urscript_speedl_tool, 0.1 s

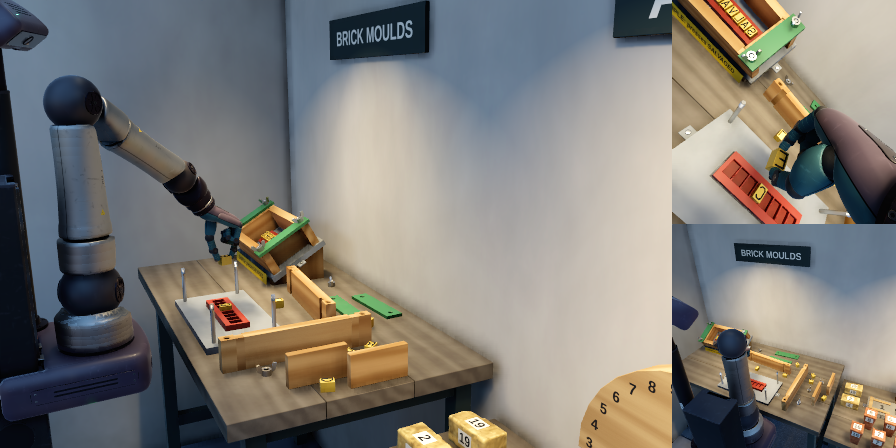R -283 420 1554, -1 100 -1, 79 1 61, 13, tips 15 28 124, 15 66 125, 7 45 63, -10 42 56, -22 42 51. Base. Camera 575, 0 22 98, 100 2 0

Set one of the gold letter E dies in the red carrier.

speedl(in_tool([0.016, -0.028, 0.197, 0.00, 0.00, 0.39]), a=5)
rq_move(255)
set_thumb([0.000, 0.000, 0.000])
set_index([0.000, 0.000, 0.000])
set_middle([0.000, 0.000, 0.000])
set_ring([0.000, 0.000, 0.000])
set_little([0.000, 0.000, 0.000])
set_base([0.000, 0.000, 0.00])
